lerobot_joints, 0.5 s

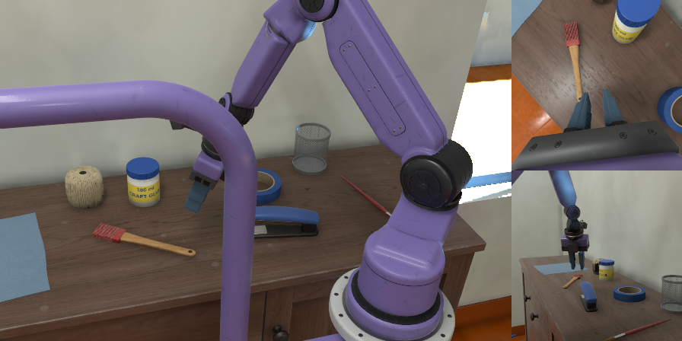R joints 45 -80 41 112 39 12 119, 423 172 93, 17 28 -94, 86 -52 0, 24. Camera -493 379 754, 80 -28 -53, -30 -95 5
{"j1.pos": 44.5, "j2.pos": -79.8, "j3.pos": 40.5, "j4.pos": 112.3, "j5.pos": 39.0, "j6.pos": 12.2, "j7.pos": 119.3, "grip.pos": 26}

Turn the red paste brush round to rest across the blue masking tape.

{"j1.pos": 31.5, "j2.pos": -75.5, "j3.pos": 48.5, "j4.pos": 108.4, "j5.pos": 41.7, "j6.pos": 6.0, "j7.pos": 127.0, "grip.pos": 46}
